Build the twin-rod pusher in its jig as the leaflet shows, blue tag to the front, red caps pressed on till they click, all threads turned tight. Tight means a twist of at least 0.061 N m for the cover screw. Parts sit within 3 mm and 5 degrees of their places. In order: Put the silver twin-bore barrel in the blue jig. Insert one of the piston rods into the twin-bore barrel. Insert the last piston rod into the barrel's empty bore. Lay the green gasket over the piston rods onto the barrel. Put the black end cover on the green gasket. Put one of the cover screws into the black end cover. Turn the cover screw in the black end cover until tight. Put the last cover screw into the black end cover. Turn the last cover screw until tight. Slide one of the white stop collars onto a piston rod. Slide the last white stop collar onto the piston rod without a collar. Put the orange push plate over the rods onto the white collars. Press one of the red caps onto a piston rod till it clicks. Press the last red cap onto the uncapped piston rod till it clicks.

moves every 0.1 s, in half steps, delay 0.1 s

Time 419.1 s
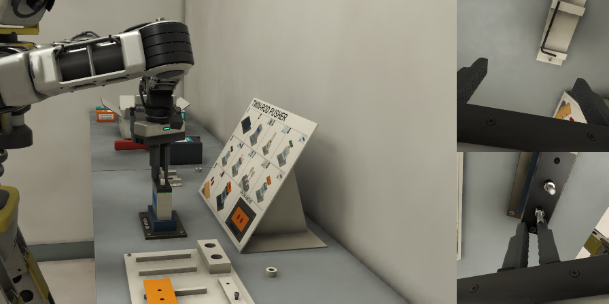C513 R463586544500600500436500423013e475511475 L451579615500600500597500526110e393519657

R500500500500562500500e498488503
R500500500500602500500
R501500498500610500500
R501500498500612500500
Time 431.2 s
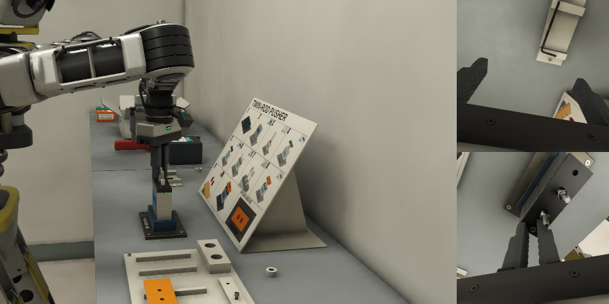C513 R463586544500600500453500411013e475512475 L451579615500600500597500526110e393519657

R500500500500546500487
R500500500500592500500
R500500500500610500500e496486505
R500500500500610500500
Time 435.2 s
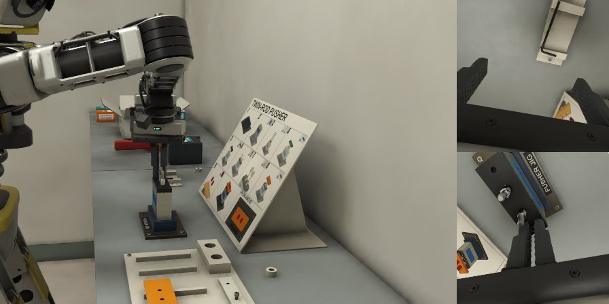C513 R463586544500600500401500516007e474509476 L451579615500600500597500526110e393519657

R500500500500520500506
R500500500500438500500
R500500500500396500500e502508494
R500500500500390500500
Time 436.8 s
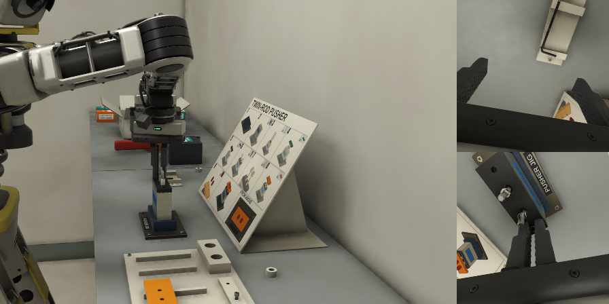C513 R463586544500600500401500516007e474509476 L451579615500600500597500526110e393519657

R500500500500520500505
R500500500500438500500
R500500500500396500500
R500500500500388500500e501508498
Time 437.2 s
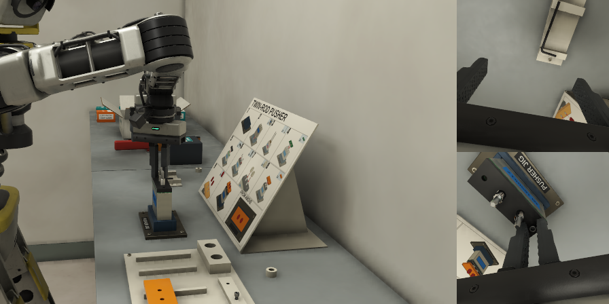C513 R463586544500600500401500513012e474508476 L451579615500600500597500526110e393519657

R500500500498390499500
R500500500498390499500
R500500500500390500500
R501500498500404500488
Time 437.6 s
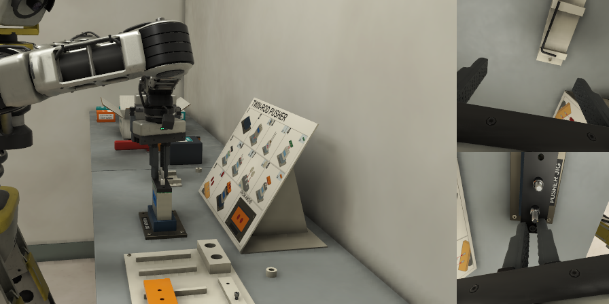C513 R463586544500600500423500437012e475511476 L451579615500600500597500526110e393519657

R500500500500480500500e500498500
R500500500500562500500
R500500500500602500500
R500500500500610500500
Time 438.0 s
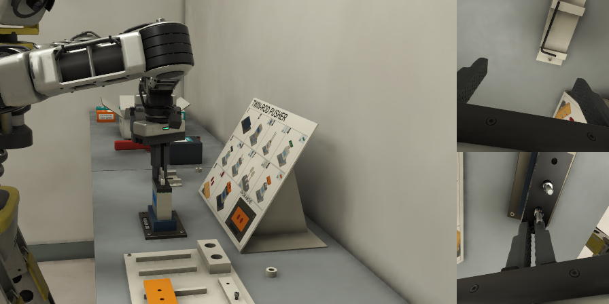C513 R463586544500600500421500439007e475511475 L451579615500600500597500526110e393519657

R500500500502612501500e496486505
R500500500502612501500
R500500500500610500500
R500500500500596500510
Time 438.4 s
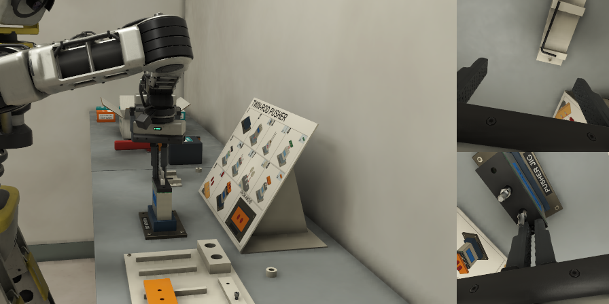C513 R463586544500600500401500517007e474509476 L451579615500600500597500526110e393519657

R502500501500520500505
R500500500500438500500e500502500
R500500500500396500500
R500500500500388500500
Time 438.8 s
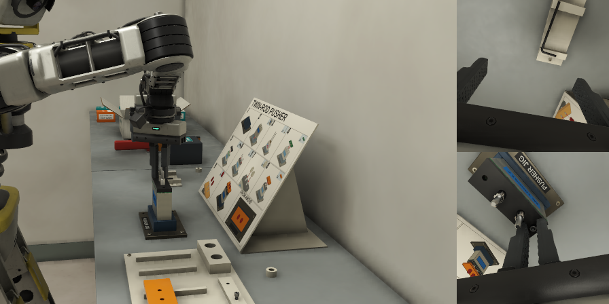C513 R463586544500600500401500513012e474508476 L451579615500600500597500526110e393519657

R500500500500390500500
R500500500500390500500
R500500500500390500500e501506498
R500500500500396500500
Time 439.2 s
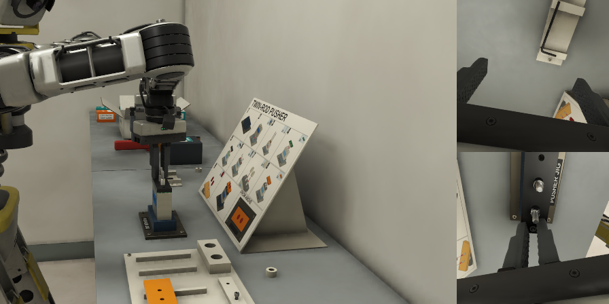C513 R463586544500600500423500437012e475511475 L451579615500600500597500526110e393519657

R500500500500434500500
R500502500500476500500
R500500500
hold
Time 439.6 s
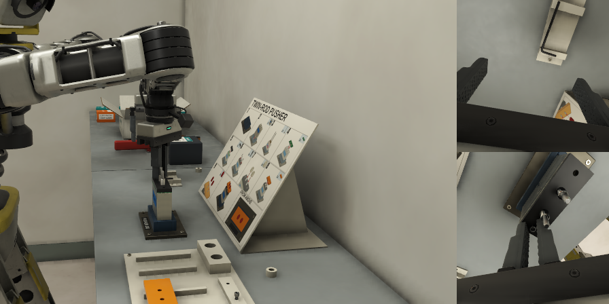C513 R463586544500600500453500412012e475512475 L451579615500600500597500526110e393519657

R500500500500508500488
R500500500500546500500
R500500500500586500500
R500500500500606500500e498488503
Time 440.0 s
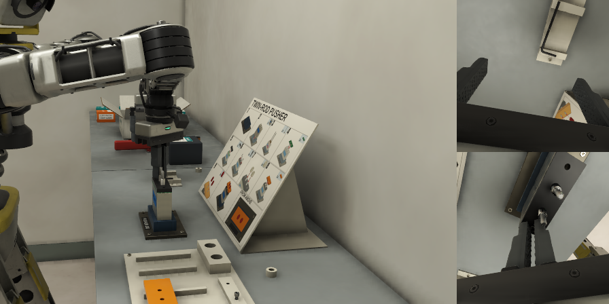C513 R463586544500600500434500425007e475512475 L451579615500600500597500526110e393519657

R500500500500610500500
R500500500500612500500
R500500500500612500500e496484505
R500500500500610500500
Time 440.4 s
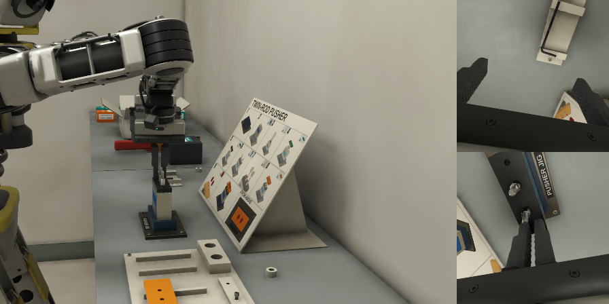C513 R463586544500600500400500496007e474510475 L451579615500600500597500526110e393519657

R500500500500596500510
R500500500500520500506
R500500500500438500500
R500500500500396500500
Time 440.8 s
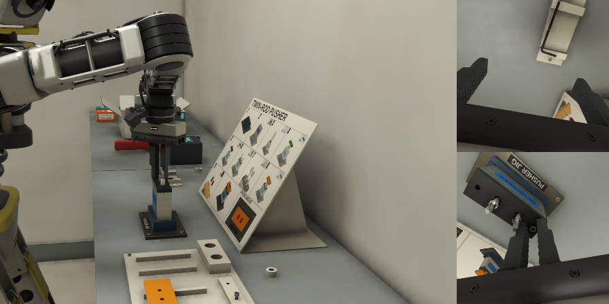C513 R463586544500600500405500532013e474508476 L451579615500600500597500526110e393519657

R500500500500390500500e501508498
R500500500500390500500
R500500500500388500500
R500500500500388500500
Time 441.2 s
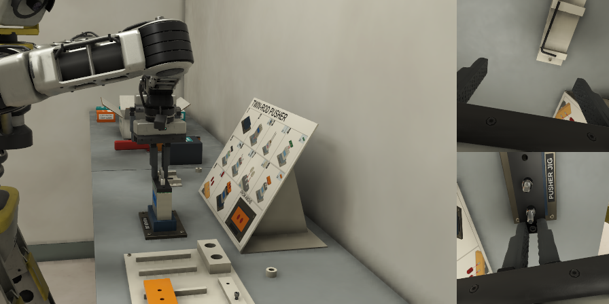C513 R463586544500600500411500454013e474510475 L451579615500600500597500526110e393519657

R500500500498404499487
R500500500500480500500e499496504
R500500500500562500500
R500500500500604500500
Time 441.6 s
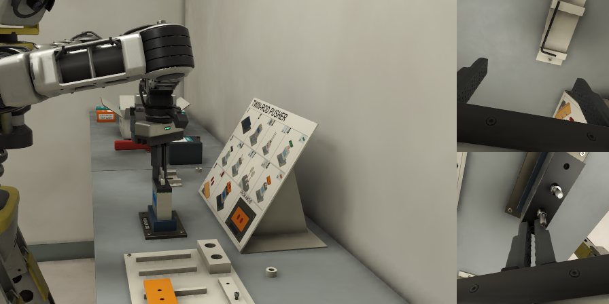C513 R463586544500600500435500424007e475512475 L451579615500600500597500526110e393519657

R500500500500612500500
R500500500500612500500
R500500500500610500500e496484505
R500500500500610500500
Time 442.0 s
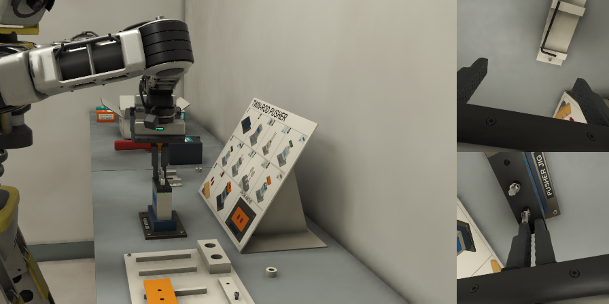C513 R463586544500600500400500496007e475510476 L451579615500600500597500526110e393519657

R500500500500596500510
R500500500500520500506
R500500500500438500500
R500500500500396500500
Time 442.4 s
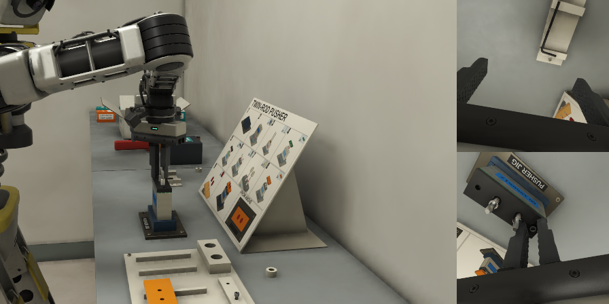C513 R463586544500600500405500532013e474508476 L451579615500600500597500526110e393519657

R500500500500390500500e501508498
R500500500500390500500
R500500500500388500500
R500500500500388500500
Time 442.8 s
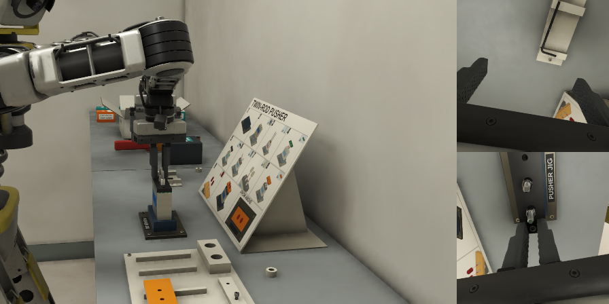C513 R463586544500600500411500454013e475510475 L451579615500600500597500526110e393519657

R500500500500404500487e501506498
R500500500500480500500
R500500500500562500500
R500500500500604500500
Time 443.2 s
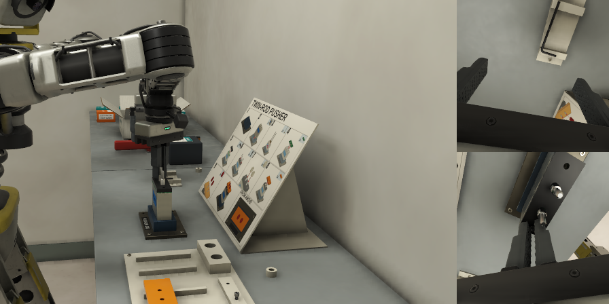C513 R463586544500600500435500424007e475512475 L451579615500600500597500526110e393519657

R500500500500612500500e498488503
R500500500500612500500
R500500500500610500500
R500500500500610500500e496484505
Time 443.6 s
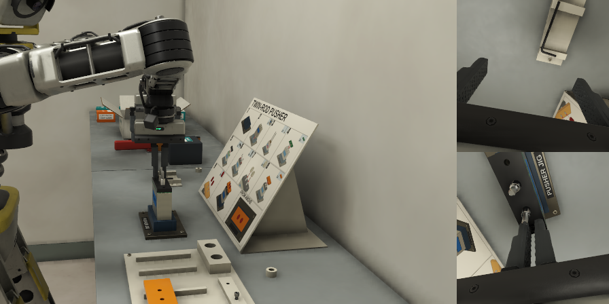C513 R463586544500600500400500496007e474510476 L451579615500600500597500526110e393519657

R500500500500596500510
R500500500500520500505
R500500500500438500500
R500500500500396500500
